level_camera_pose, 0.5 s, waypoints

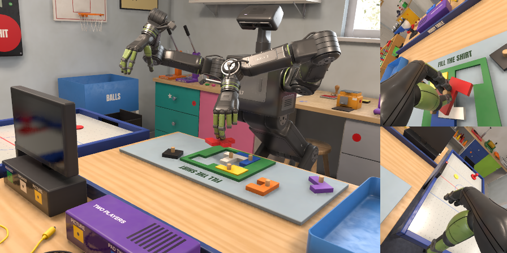R -187 174 1405, 0 100 0, -67 0 -74, 96, tips 15 -12 123, 21 106 124, 4 106 125, -13 107 122, -28 104 102. L 113 336 1120, 5 100 -5, 31 4 95, 5, tips 15 -36 125, 24 -54 125, 6 -57 126, -10 -41 62, -21 -40 56. Base. Camera 436, 1 27 96, 100 -4 0
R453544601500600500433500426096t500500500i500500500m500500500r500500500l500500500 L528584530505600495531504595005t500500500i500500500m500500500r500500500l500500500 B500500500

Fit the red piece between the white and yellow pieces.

L536588516508599492482510598000t500495499i499502499m501504499
